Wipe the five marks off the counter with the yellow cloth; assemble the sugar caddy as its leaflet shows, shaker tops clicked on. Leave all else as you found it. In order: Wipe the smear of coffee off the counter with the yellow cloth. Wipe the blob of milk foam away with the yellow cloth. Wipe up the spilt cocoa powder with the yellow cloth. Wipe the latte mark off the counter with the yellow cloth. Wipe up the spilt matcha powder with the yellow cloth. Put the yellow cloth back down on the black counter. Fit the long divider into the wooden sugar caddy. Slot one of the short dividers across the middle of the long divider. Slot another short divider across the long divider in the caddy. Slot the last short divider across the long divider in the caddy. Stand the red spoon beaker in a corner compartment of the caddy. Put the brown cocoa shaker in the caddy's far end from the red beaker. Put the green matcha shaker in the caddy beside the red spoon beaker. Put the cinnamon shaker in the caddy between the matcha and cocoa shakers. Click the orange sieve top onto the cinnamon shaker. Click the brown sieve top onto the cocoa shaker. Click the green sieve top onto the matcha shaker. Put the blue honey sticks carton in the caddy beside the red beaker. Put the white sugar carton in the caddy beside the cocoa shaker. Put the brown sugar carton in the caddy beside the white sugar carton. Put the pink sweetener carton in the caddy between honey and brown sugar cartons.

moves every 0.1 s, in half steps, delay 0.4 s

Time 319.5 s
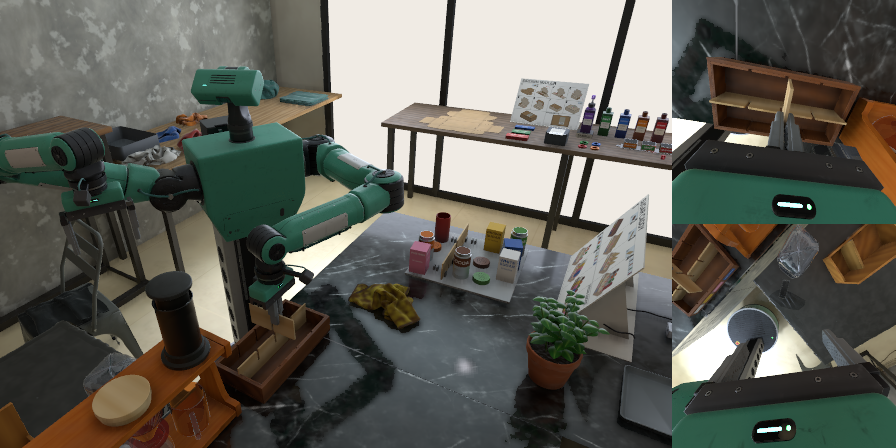C529 R371628465500600500413500450110e293594510 L458686463501600500448501415003e527629526

L501522504
L500524502
L500526502
L501524502
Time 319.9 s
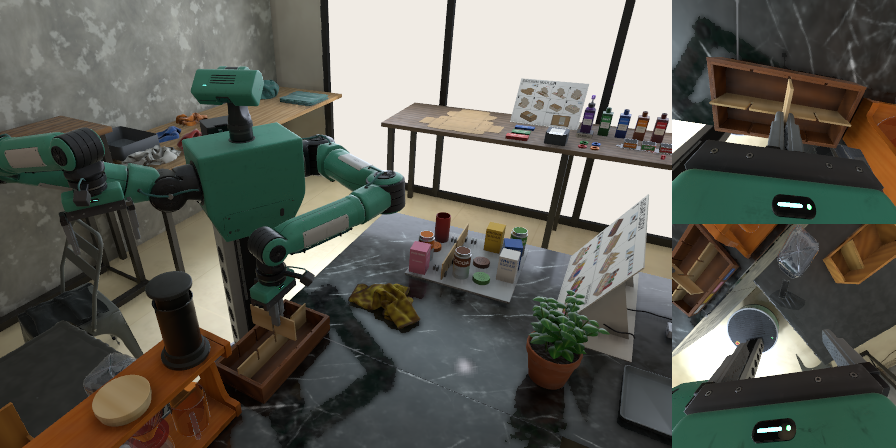C529 R371628465500600500413500450110e293594510 L459689465501600500447501415003e528630527

L501516502
hold
hold
hold
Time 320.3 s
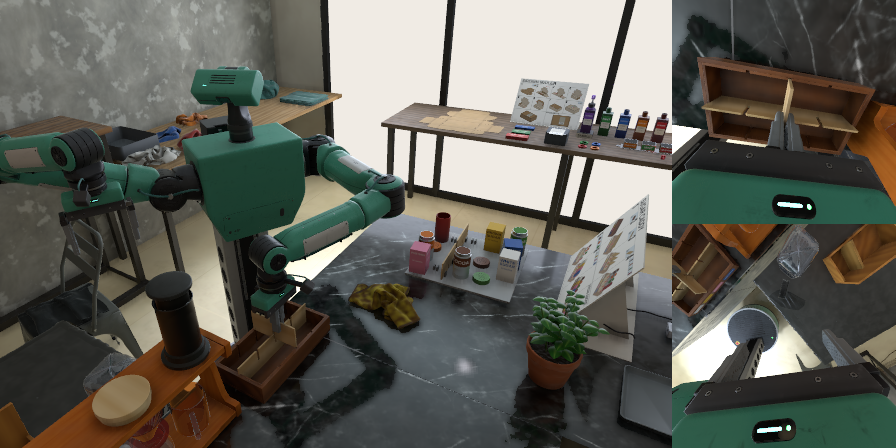C529 R371628464500600500413500450110e293594510 L459694465501600501447501415003e527633526

hold
L501498504
L505498505
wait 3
L501514504
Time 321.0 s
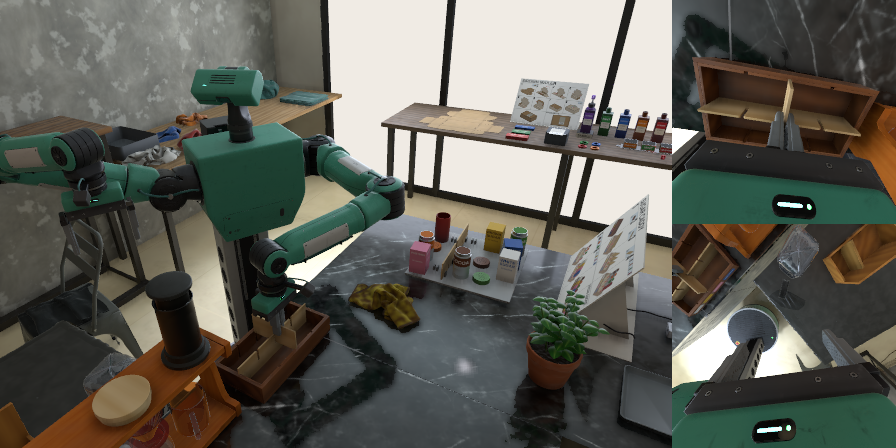C529 R371628465500600500413500450110e293594510 L459696465501600500447501415003e528634526

L501530504
L501536504
L501534502
L501524502500500500500
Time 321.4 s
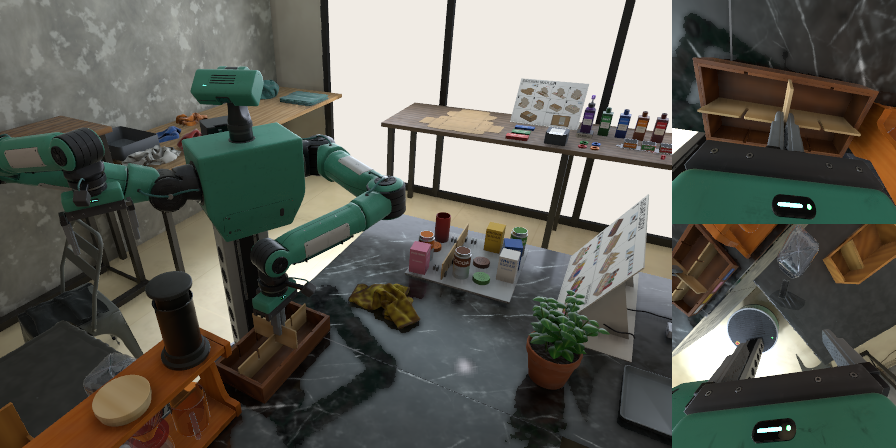C529 R371628465500600500413500450110e293594510 L459696465500600500447500415003e528634527

L501518502
hold
L501504502
hold
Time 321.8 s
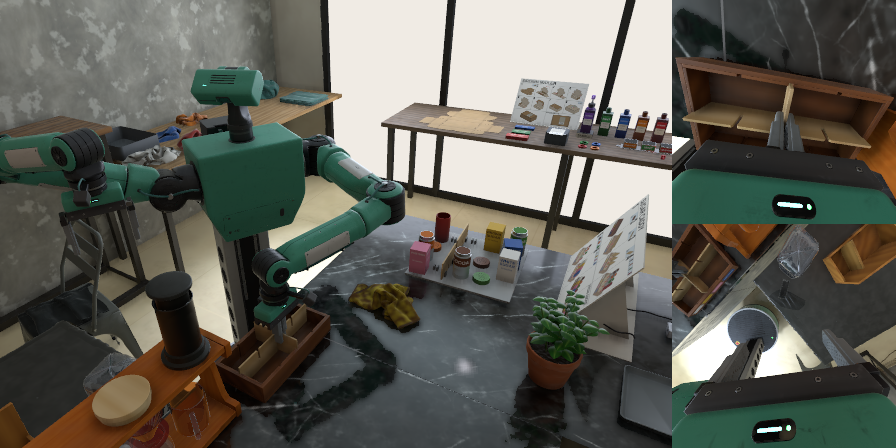C529 R371628464500600500413500450110e293594510 L459703465501600501447501415003e528638526

hold
L501504502500500500512
hold
hold
hold
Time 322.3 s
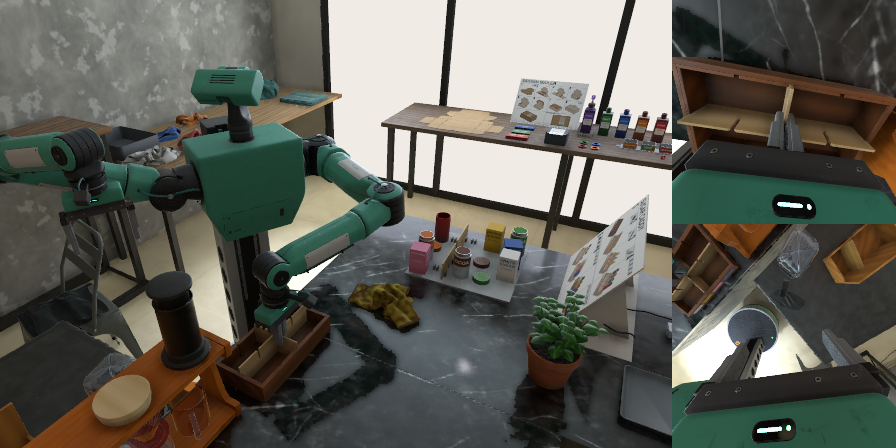C529 R371628465500600500413500450110e293594510 L459705465501600500448501415003e528639526

L501480504
Re502498499 L501456504e500472500
L513436515500496500507
L533430533500490500500
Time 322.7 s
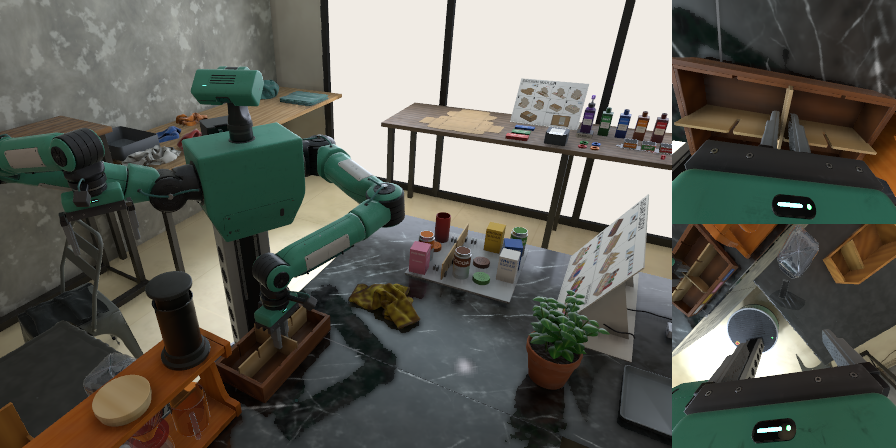C529 R371629464500600500413500450110e293594510 L459706465501600501448501415015e528639526

L559444554500482500500
L578470567500476500500
L585490574500472500500
L586496577500472500500
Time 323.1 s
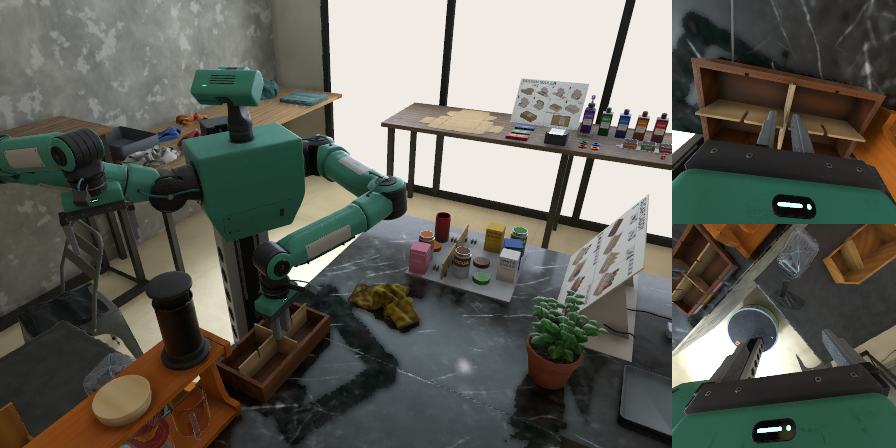C529 R371628464500600500413501450110e293594510 L461696467501600501449501414022e529634527

L586496577500472500500
L584494576500472500500
L586494577502472500500
L586496577502472500500e568494593
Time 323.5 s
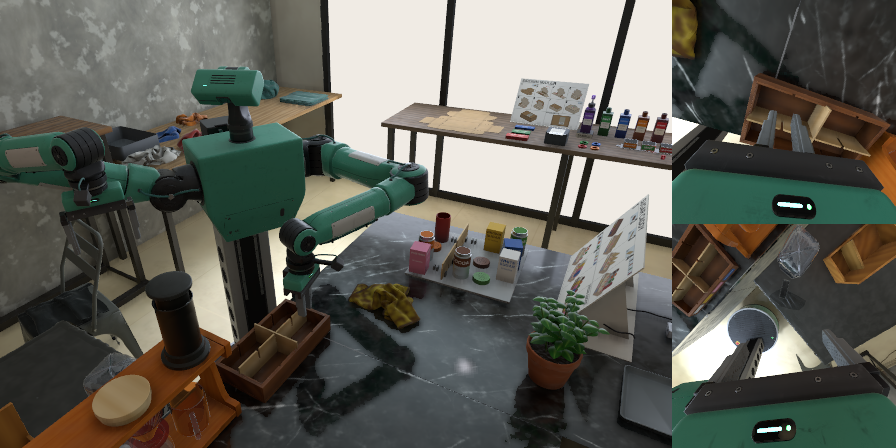C529 R371628465500600500413500450110e293594510 L476691480501600500465500406022e545630538

L586496577500472500500
L586494577500472500500
L586494577500472500500
L587496575502472500500
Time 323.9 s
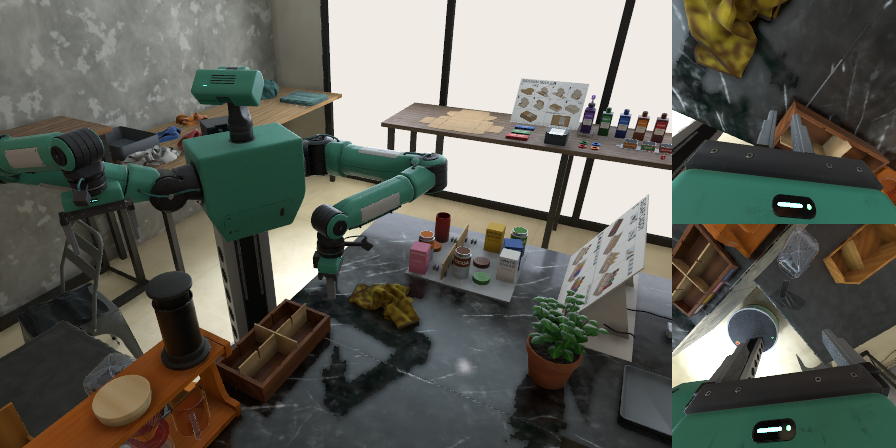C529 R371628465500600500413501450110e293594510 L494690495500600500484500401022e561630555

L586496577502474499500
L586496577500474498500e530502612
L584494576500472500500e523500617
L584494576500472500500e516500619
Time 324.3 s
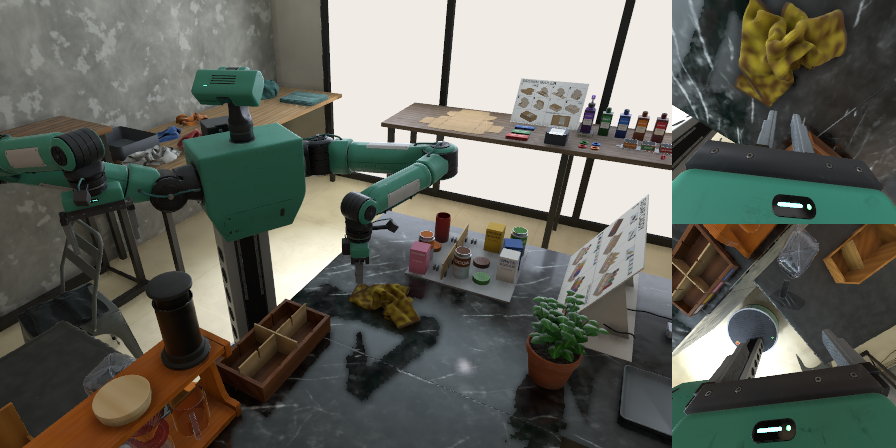C529 R371628465500600500413501450110e293595510 L512689511500600499504499400022e573629577

L585496574500472500500
L585494574500472500500
L585496574500472500500
L584496576502474500500
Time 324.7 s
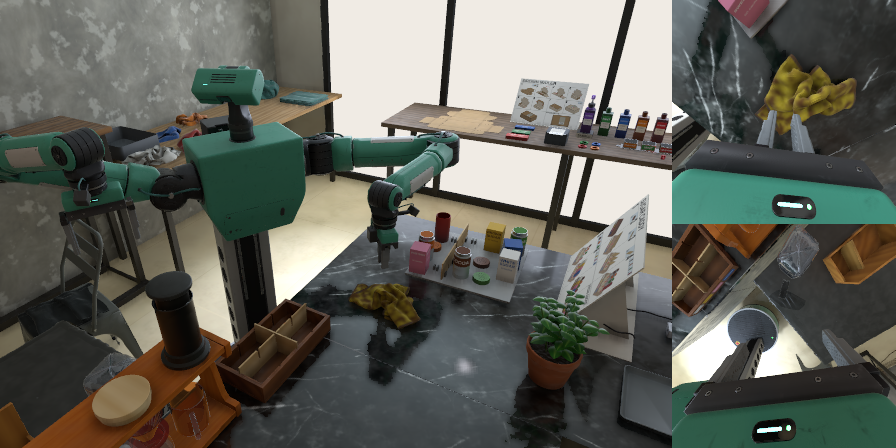C529 R371628465500600500413500450110e293594510 L530688526500600500524500403022e580630601

L584496576502474499500
L585494574500472498500
L585494574500472500500
L585496574500472500500
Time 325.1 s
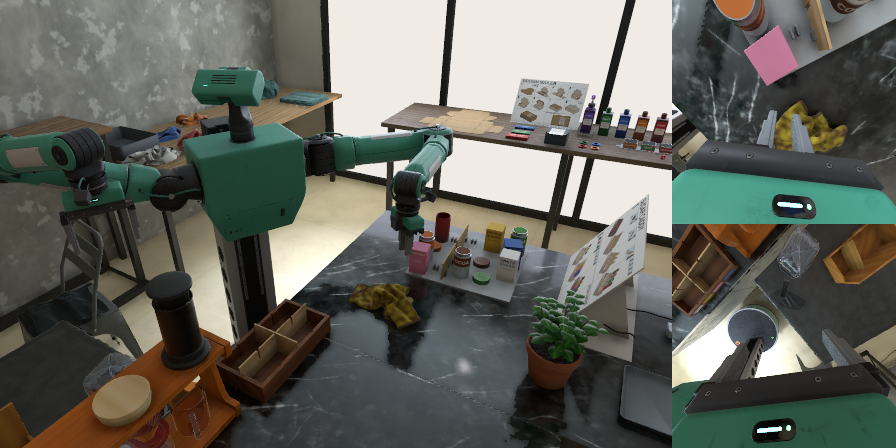C529 R371628465500600500413500450110e293594510 L547687542500600499543500410022e580632626

L585498574500472500500
L585498574500472498500
L584498576500474498500
L582498576500474500500
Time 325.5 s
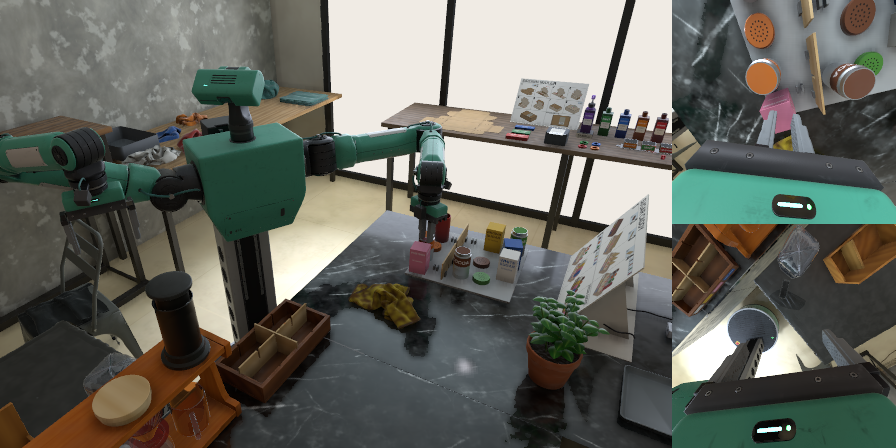C529 R371628465500600500413500450110e293594510 L565687557499600500560500420022e576635647

L585498574500472500500
Re503498497 L583498572500472500500e476512539
L575498566500476498500
L559496554500480498500
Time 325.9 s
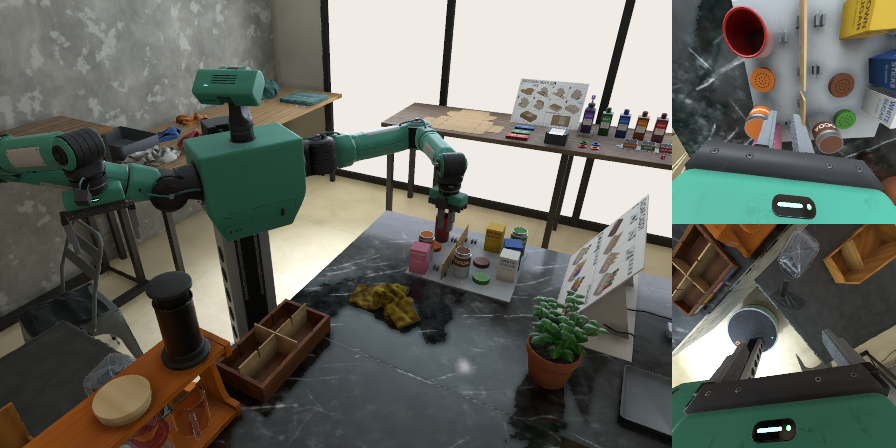C529 R371628465500600500413500450110e293594510 L583687573500600500574500433022e569637662

L537498536500488498500
L515498516500494500500
hold
hold
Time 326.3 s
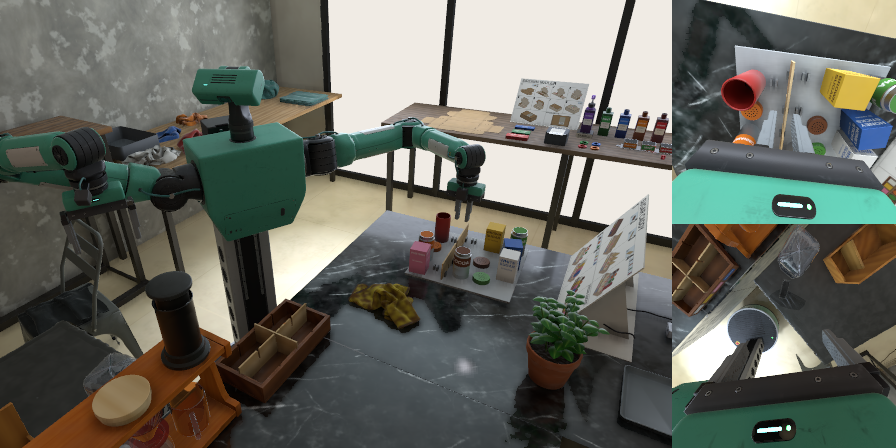C529 R371628465500600500413500450110e293594510 L599686587500600500585500448022e564639671

hold
hold
L496498499
hold
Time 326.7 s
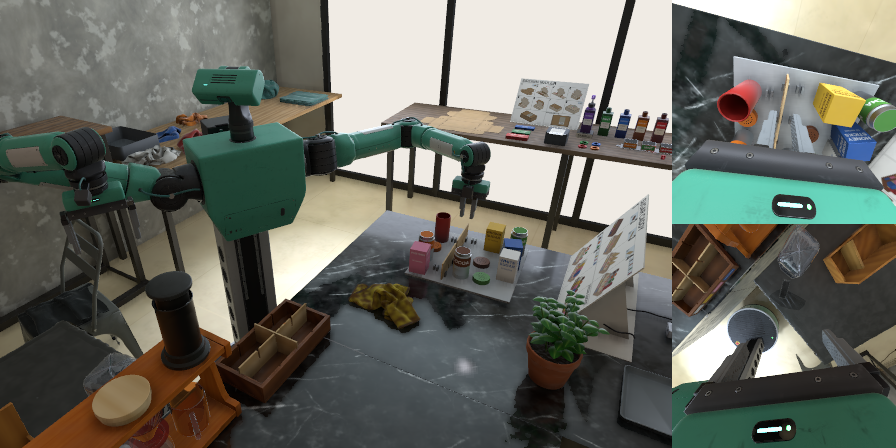C529 R371628465500600500413500450110e293594510 L603686590500600500588500452022e562640673

L496498499
hold
hold
hold
L498520501
